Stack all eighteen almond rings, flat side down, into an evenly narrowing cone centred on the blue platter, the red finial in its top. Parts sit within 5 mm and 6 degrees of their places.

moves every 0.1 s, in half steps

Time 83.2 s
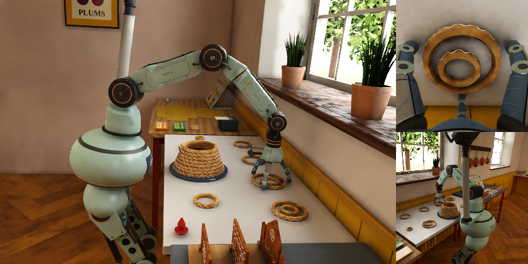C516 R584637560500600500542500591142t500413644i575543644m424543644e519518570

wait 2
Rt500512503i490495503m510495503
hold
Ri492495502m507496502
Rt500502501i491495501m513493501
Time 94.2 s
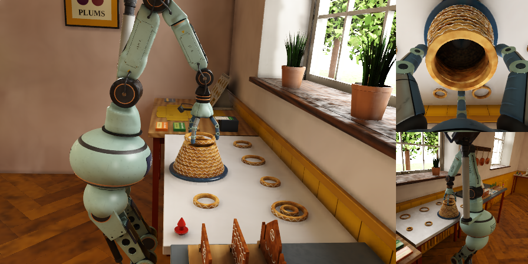C516 R512602584500600501542500591127t500427647i563535647m439534648e462467582

R503530494t501511502
R500514500t501511502i483489503
Rt501511502
Rt501511502
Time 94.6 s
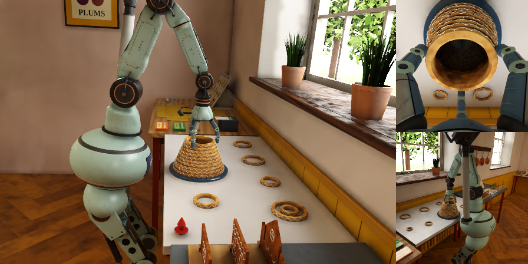C516 R512604583501600500541500591127t500427647i563535647m439533647e465468582

Rt501511502i483488502
Rt501505501i492494502m506497501
Rt500501500i499500500m500500501
Rt500498500i502501500m498501500
Rt500496500i503502500m497502500
Rm498501500
hold
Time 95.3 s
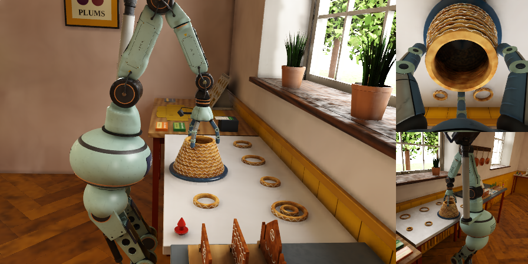C516 R512605583500600500542500591136t500422647i566537647m435536647e466468582

Rm499502500
Rt500501500i500501500
R502488498
R502468498m499501500
R513454485
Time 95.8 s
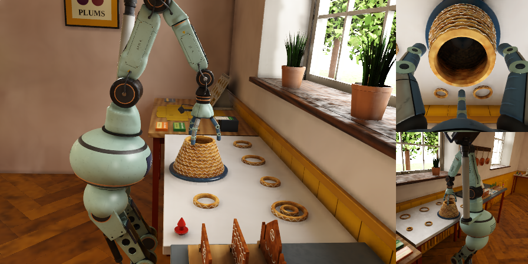C516 R512600583500600500541500591137t500423647i567538647m433538647e462467582

R535452463
R555464443
R569486428
R573502422
